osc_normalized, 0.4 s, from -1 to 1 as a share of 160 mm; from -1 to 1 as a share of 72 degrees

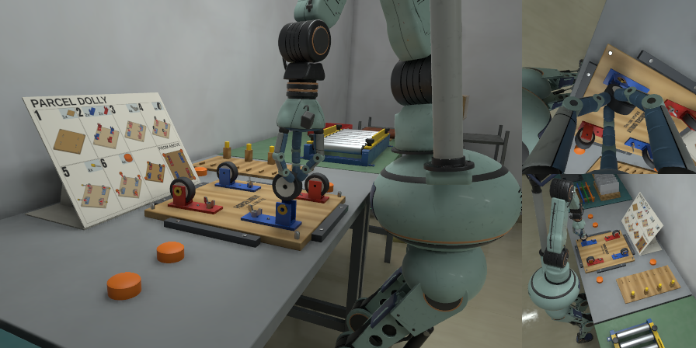R 168 329 930, 0 2 -100, 100 -5 0, 12, tips 0 -6 145, 15 9 146, -16 9 146. Base. Camera -85 1037 1114, 41 -88 -24, -90 -43 2

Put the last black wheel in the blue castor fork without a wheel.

[-0.002, 0.002, -0.060, 0.000, 0.000, 0.000, 1.00, 0.000, 0.000, 0.000, 0.000, 0.000, 0.000, 0.000, 0.000, 0.000, 0.000, 0.000, 0.000]
